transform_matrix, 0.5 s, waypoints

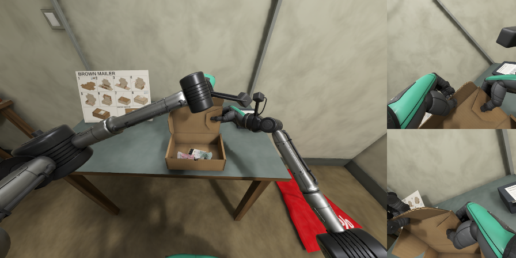R 599 -58 974, 10 93 -36, 99 -12 -4, 3, tips 14 38 121, 17 55 124, 4 57 124, -13 59 121, -28 61 109. L 572 -20 1074, 53 1 -85, -84 16 -52, 0, tips 15 -41 123, 22 -54 125, 4 -52 125, -13 -49 121, -27 -49 109. Base. Camera 143 4 1300, 75 4 -66, 4 -100 -1
right matrix: 0.078 0.992 0.098 0.599 0.350 -0.120 0.929 -0.058 0.934 -0.038 -0.356 0.974; gripper: 0.003; thumb: 0.014 0.038 0.121; index: 0.017 0.055 0.124; middle: 0.004 0.057 0.124; ring: -0.013 0.059 0.121; little: -0.028 0.061 0.109
left matrix: -0.128 -0.836 0.533 0.572 -0.987 0.159 0.013 -0.020 -0.095 -0.525 -0.846 1.074; gripper: 0.000; thumb: 0.015 -0.041 0.123; index: 0.022 -0.054 0.125; middle: 0.004 -0.052 0.125; ring: -0.013 -0.049 0.121; little: -0.027 -0.049 0.109
base: 0.000 0.000 0.000

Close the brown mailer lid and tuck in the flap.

right matrix: 0.083 0.992 0.098 0.600 0.356 -0.121 0.927 -0.055 0.931 -0.042 -0.363 0.971; gripper: 0.000; thumb: 0.017 0.057 0.114; index: 0.020 0.040 0.117; middle: 0.004 0.048 0.119; ring: -0.012 0.057 0.120
left matrix: 0.007 -0.906 0.422 0.573 -1.000 0.001 0.018 -0.021 -0.017 -0.422 -0.906 1.077; gripper: 0.002; thumb: 0.015 -0.038 0.124; index: 0.022 -0.057 0.126; middle: 0.004 -0.054 0.125; ring: -0.014 -0.051 0.121; little: -0.028 -0.052 0.109
